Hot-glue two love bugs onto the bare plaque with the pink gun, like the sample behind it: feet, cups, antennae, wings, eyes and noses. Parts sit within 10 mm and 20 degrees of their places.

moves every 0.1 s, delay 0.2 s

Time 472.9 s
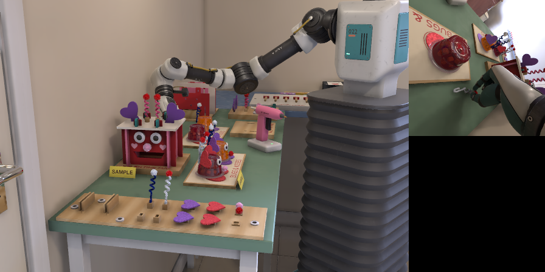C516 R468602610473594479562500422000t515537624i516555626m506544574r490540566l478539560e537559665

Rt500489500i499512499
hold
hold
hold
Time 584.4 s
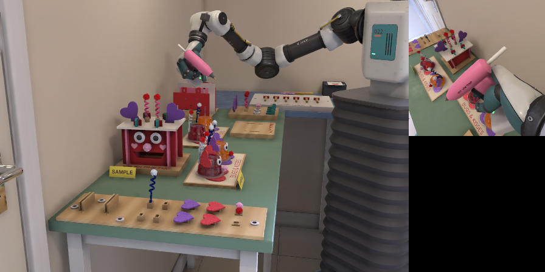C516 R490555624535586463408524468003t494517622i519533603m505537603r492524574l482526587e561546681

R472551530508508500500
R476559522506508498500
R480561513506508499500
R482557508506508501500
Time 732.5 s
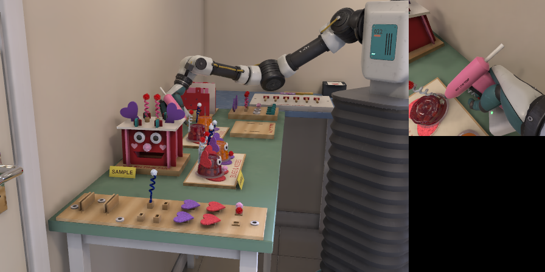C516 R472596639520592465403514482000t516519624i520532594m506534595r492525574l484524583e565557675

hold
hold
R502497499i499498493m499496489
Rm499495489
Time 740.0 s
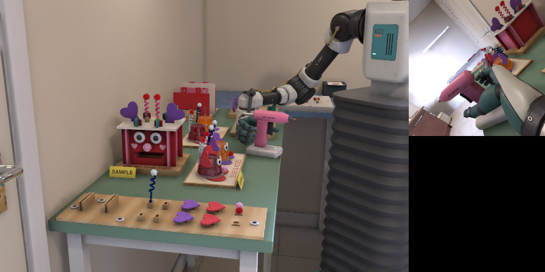C516 R544589587559508419420490441077t515496624i521588625m504588625r488588622l472592608e596574688

Rm500501500
Rr500501500
hold
Ri500501500
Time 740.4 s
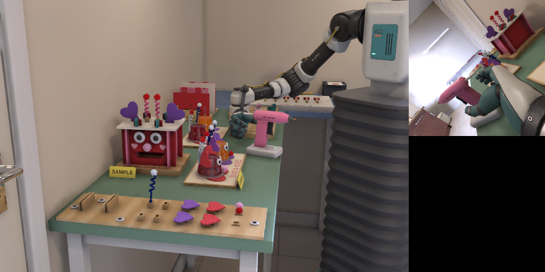C516 R541588592559508419420490441076t515501624i521592625m504592625r488592621l473590609e592567693

Rt500497501i499504501m500488498r500493500l500502499
Rt499492500i496509500m500468484r500468491l502484502
Rt500489499i495511499m501456462r501451467l505457490
Rt500491498i495508498m502469458r502460450l506451464
Ri498504499m501486472l504470451
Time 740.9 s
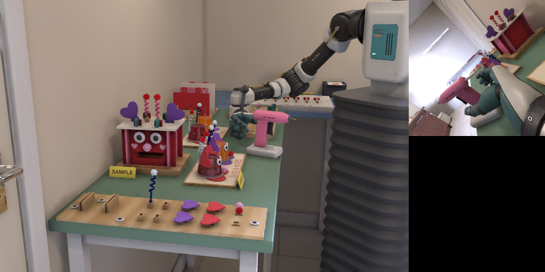C516 R540588592559508419420490441074t515497625i520597626m504576620r488580620l474585610e592567693

Rl500494465
Rt500499500m500499493
Rt500499500r500500498l500501497
R496496502502501501500t500510502i499495502r500501496l500501496
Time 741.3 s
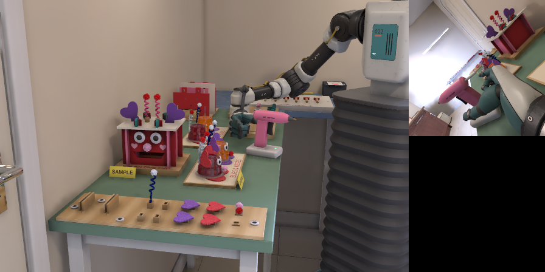C516 R541588592559508419420490441071t515489623i515606624m506544579r490540571l479537566e592567693

R473482514512502505500t500517502i499489502
R447467528524505510500t500515501i500489501
R427455540533509517500t500511500i500488500
R422453546536512522500t500510500i500490500
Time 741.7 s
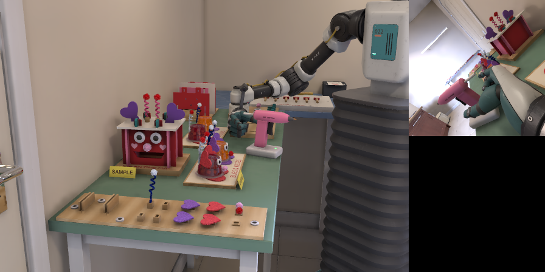C516 R538587594558513419420491441060t515497625i515599625m506544574r490540567l478539560e589564695

R421463549534516522500t500513500i500489500
R422480551528520519500t500512500i500489500
R426503551522524515500t500510500i500489500
R432529550518525509500t500508500i500488500
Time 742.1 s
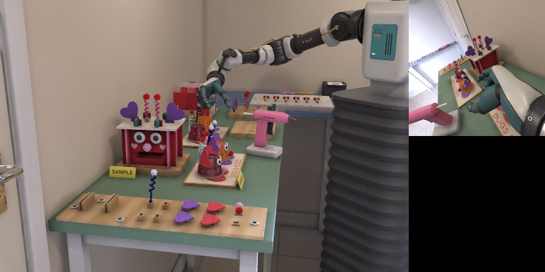C516 R508573611537559429413494450037t515512625i515585626m506544574r490540566l478539559e575535705

R441551545515526503500t500509500i500488500
R454573541513525497500t501508498i501489498r500500499
R469583535513523494500t500502500i500496500r500499500
R486569520510516494500t500509498i501490498r500500499
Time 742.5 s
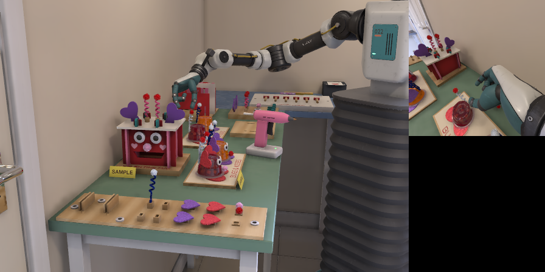C516 R477584632505580441402492481016t515526625i515568626m506544574r490540566l478539559e574553693

R496543504t502521494i503479493m501500497r500500497l501501498
R502518495t500499500i499502500m500500501r500501500l501500500
Rr500500501
Rt498487503i498514503m500500502
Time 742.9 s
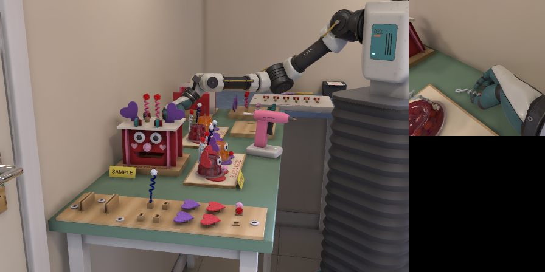C516 R471605640500586449400499498000t516536622i517556623m506544573r490540565l478539559e575562683

Rt499494501i498508502l500500501
Rt500498500i499504501
Ri499500500
Rt499499501i500499500
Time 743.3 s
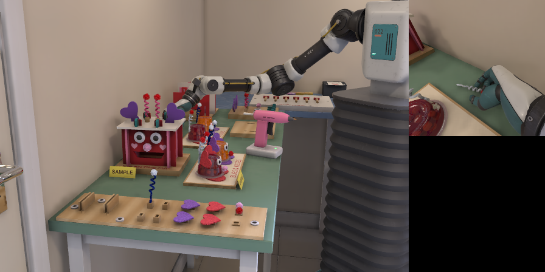C516 R471607639500586449400499498012t516529624i515568626m506544575r490540566l479539559e575563682

R502502498t499505501i500494500
Rt500509501
Rt499505500i501493500
Rt499504499i501494499
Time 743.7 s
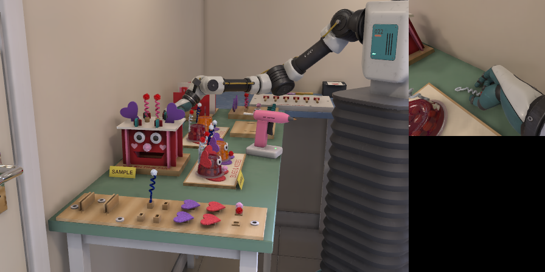C516 R471606639500586449400499498012t516528625i515567626m506544574r490540566l479539560e575563682

Rt500517494i503483494m500500498r500500499l500500499
Rt502530487i505472487m500500497r500500497l500500497
Rt502531486i505473486m500500497l501500497
Rt502528487i505475487m500500497r500500497
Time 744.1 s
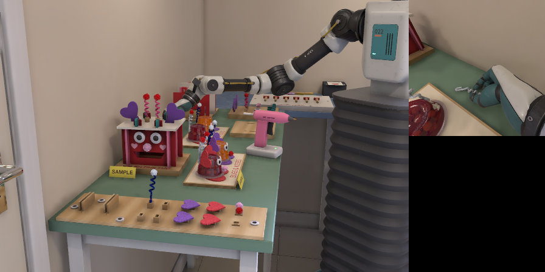C516 R471607639500586449400499498000t517536624i516557624m506544573r490540565l479539559e575563681

Rt502527488i504476488m500500497r500500497l501501498
R502501499t502525489i504477489m500500497l501501498
R502494499t501523490i504479490m500500497r500500497l500500498
R502483499t501520491i503481491m500500497l500500498
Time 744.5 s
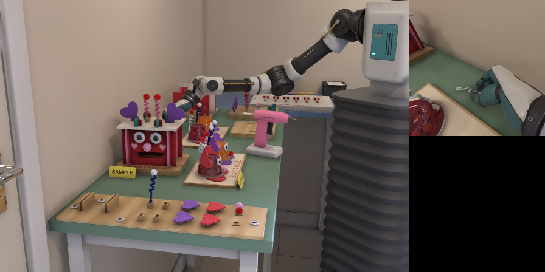C516 R471607639500586449400499498000t517538623i516556624m506544569r490540562l479540556e575564681

R501478498t500516494i502485494m500500497r500501497l500500498
R502484499t500508497i499492497m500500497l500501498
R502493499t502505498i497495498m500500497r500501498l500501498
Rt502505498m500501498r500501498
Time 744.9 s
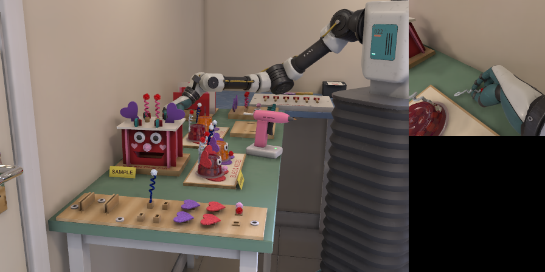C516 R471603639500586449400499498000t514539623i520555624m506544566r490540559l479540553e575562683

Ri500495498l500501499
R500496499501500502500t501508498i501493498r499501499
R494487497509503509500t501509498r499502499
R488476495517506518500t501509497i501492497
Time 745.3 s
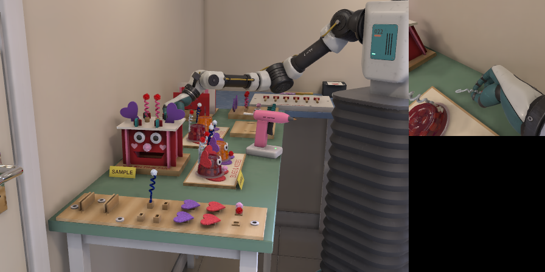C516 R471601639500586449400499498000t515538623i516556624m507545563r490542556l478541551e574561684

R488467492522507526500t501509497i501491497
R492463492522505532500t501510497i501490497
R499464492521501535500t502511496i502489496
R508470492520495533500t502512496i502488495
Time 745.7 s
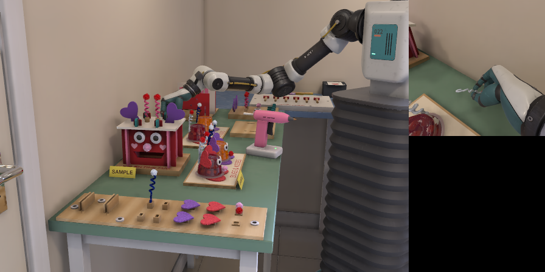C516 R466594638480592466402480502000t515538624i516556625m507545563r490543556l478542551e576566680

R516476492519490530500i502488495
R520481492519487527500t501513496
R522489491518485522500i502489496
R523496490518484516500
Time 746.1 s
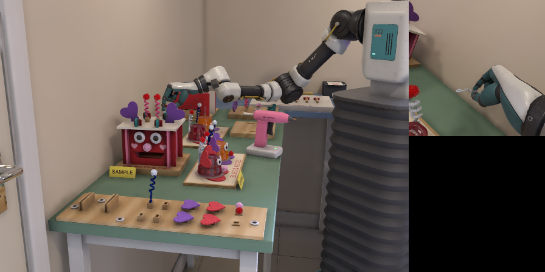C516 R466582636444581487419442489000t515538624i516555624m507545563r490543556l478542551e584571681

R523501491519484512500t502510497i502490497
R523502491519484511500t501508497i501492497
R525506490521483509500t501506498i501493498
R527511489523482508500t500504498i500495498e499472528
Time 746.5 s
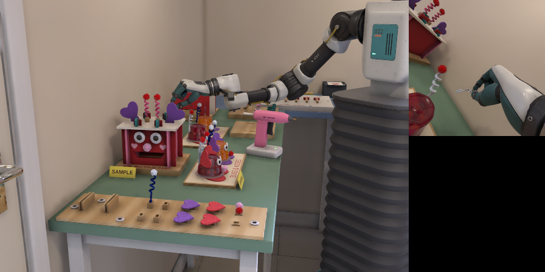C516 R474580634427568492440431459000t515539624i517556625m507545563r490543556l478542551e590569690

R528514488525482507500t500503499i500497499m500500501r500499501l501500501e495468526
R523513489521485508500m500499502r500499502l501499502e492467522
R517508491515490509500t501506498i501495498m500499503r500499502
R512504492510493510500t501508498i501494498m500500501
